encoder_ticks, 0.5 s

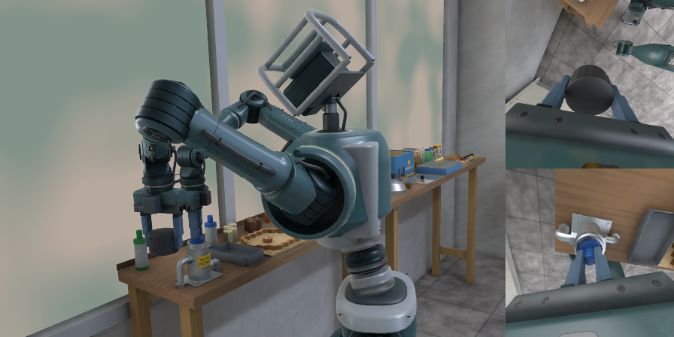R joints 122 18 -121 105 -62 65 -108, 410 -48 1007, -1 1 -100, 0 -100 -1, 17. L joints 137 39 -130 117 -60 70 146, 392 172 1052, 0 -1 -100, -100 6 0, 65. Torso joints 405. Base. Camera -115 1104 1379, 29 -94 -16, -96 -29 -5
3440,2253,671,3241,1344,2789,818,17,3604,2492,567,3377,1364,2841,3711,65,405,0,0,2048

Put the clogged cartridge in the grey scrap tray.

3521,2275,745,3194,1430,2919,776,0,3603,2492,566,3380,1360,2837,3714,57,407,0,0,2048
